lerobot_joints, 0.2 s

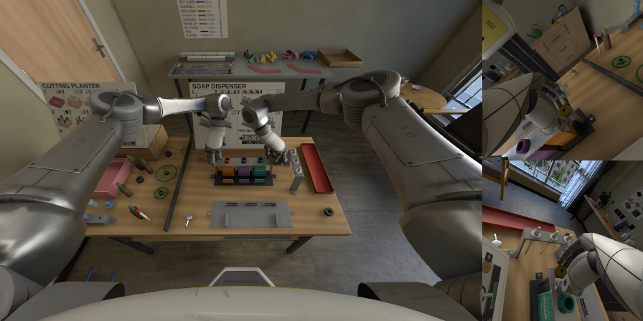R joints 87 30 -102 65 -79 100 -6, 600 -144 140, 0 1 -100, -58 -82 -1, 30, tips 15 28 134, 25 74 135, 7 75 135, -11 44 64. L joints 80 30 -95 53 -62 100 28, 600 119 142, 0 0 -100, 99 -12 0, 31, tips 15 -27 134, 26 -74 135, 7 -74 135, -11 -43 68. Torso joints 794. Base. Head 0 50. Camera 136 0 688, 64 0 -77, 0 -100 0
{"right_j1.pos": 86.9, "right_j2.pos": 30.0, "right_j3.pos": -102.2, "right_j4.pos": 65.2, "right_j5.pos": -79.4, "right_j6.pos": 99.8, "right_j7.pos": -5.8, "right_grip.pos": 29, "right_thumb_x.pos": 14.8, "right_thumb_y.pos": 27.8, "right_thumb_z.pos": 133.7, "right_index_x.pos": 25.3, "right_index_y.pos": 74.0, "right_index_z.pos": 135.4, "right_middle_x.pos": 7.4, "right_middle_y.pos": 74.9, "right_middle_z.pos": 135.4, "right_ring_x.pos": -11.0, "right_ring_y.pos": 44.5, "right_ring_z.pos": 64.2, "left_j1.pos": 80.4, "left_j2.pos": 29.8, "left_j3.pos": -95.1, "left_j4.pos": 53.1, "left_j5.pos": -61.8, "left_j6.pos": 100.1, "left_j7.pos": 28.2, "left_grip.pos": 30, "left_thumb_x.pos": 14.7, "left_thumb_y.pos": -27.1, "left_thumb_z.pos": 133.9, "left_index_x.pos": 26.2, "left_index_y.pos": -74.3, "left_index_z.pos": 135.1, "left_middle_x.pos": 6.8, "left_middle_y.pos": -74.5, "left_middle_z.pos": 134.7, "left_ring_x.pos": -10.6, "left_ring_y.pos": -42.9, "left_ring_z.pos": 68.2, "t1.pos": 794.1, "forward.pos": 0.0, "left.pos": 0.0, "turn_left.pos": 0.0, "pan.pos": 0.0, "tilt.pos": 50.1}

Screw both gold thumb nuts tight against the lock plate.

{"right_j1.pos": 90.5, "right_j2.pos": 30.9, "right_j3.pos": -105.1, "right_j4.pos": 75.4, "right_j5.pos": -89.7, "right_j6.pos": 95.3, "right_j7.pos": -19.7, "right_grip.pos": 30, "right_thumb_x.pos": 15.2, "right_thumb_y.pos": 28.1, "right_thumb_z.pos": 133.8, "right_index_x.pos": 25.0, "right_index_y.pos": 73.3, "right_index_z.pos": 135.3, "right_middle_x.pos": 7.5, "right_middle_y.pos": 75.0, "right_middle_z.pos": 135.5, "right_ring_x.pos": -11.0, "right_ring_y.pos": 44.4, "right_ring_z.pos": 67.5, "left_j1.pos": 76.3, "left_j2.pos": 35.4, "left_j3.pos": -90.7, "left_j4.pos": 56.5, "left_j5.pos": -54.8, "left_j6.pos": 91.5, "left_j7.pos": 49.3, "left_grip.pos": 30, "left_thumb_x.pos": 15.3, "left_thumb_y.pos": -27.7, "left_thumb_z.pos": 134.2, "left_index_x.pos": 26.1, "left_index_y.pos": -73.7, "left_index_z.pos": 135.1, "left_middle_x.pos": 6.8, "left_middle_y.pos": -74.6, "left_middle_z.pos": 134.7, "left_ring_x.pos": -10.6, "left_ring_y.pos": -43.3, "left_ring_z.pos": 70.3, "t1.pos": 794.1, "forward.pos": 0.0, "left.pos": 0.1, "turn_left.pos": 0.0, "pan.pos": 0.1, "tilt.pos": 50.0}
